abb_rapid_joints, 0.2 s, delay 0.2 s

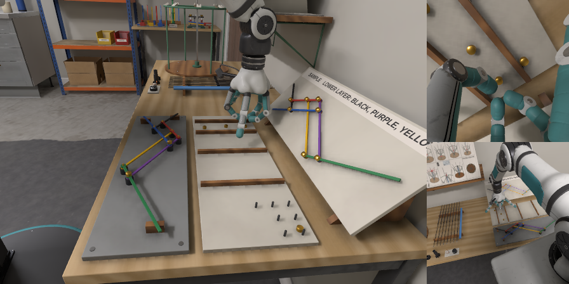R joints 0 74 60 0 46 15, 726 -1 24, -1 0 -100, 97 -26 -1, 14, tips 0 -15 132, 109 -35 133, 9 12 133, -9 12 132, -112 -36 130. Torso joints 734. Camera 425 -589 320, 29 82 -49, 95 -31 4
MoveAbsJ [0.2,74.1,60.4,0.3,45.8,14.6], vmax, fine, tool0;
g_MoveTo 14.0;
Set_thumb [0.0,-14.7,132.3];
Set_index [109.2,-35.1,132.6];
Set_middle [9.0,12.1,132.7];
Set_ring [-9.0,12.3,132.3];
Set_little [-111.6,-36.1,130.4];
Set_torso [733.8];

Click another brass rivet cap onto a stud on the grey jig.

MoveAbsJ [0.1,76.7,58.4,0.3,45.1,14.8], vmax, fine, tool0;
g_MoveTo 13.8;
Set_index [112.9,-36.2,128.9];
Set_middle [9.1,12.4,132.8];
Set_ring [-9.2,11.8,132.5];
Set_little [-113.2,-36.6,128.7];
